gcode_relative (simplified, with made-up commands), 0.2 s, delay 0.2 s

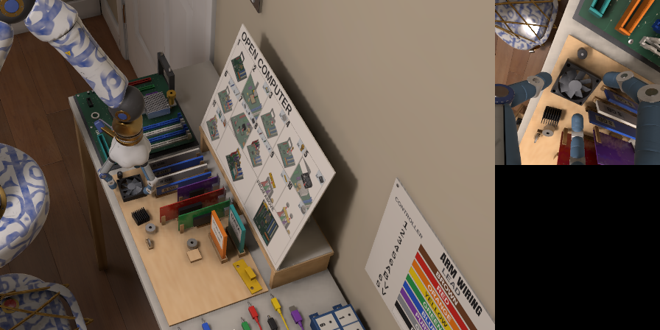R 413 -5 47, 0 0 -100, 100 -3 0, 72, tips 0 -44 146, 38 22 147, -38 22 146. Base. Camera 121 -1083 1516, 29 55 -78, 91 -40 6

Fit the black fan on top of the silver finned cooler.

G91 G1 X-0.1 Y0.0 Z-9.9 A0.2 B-0.3 C0.0 S72.5
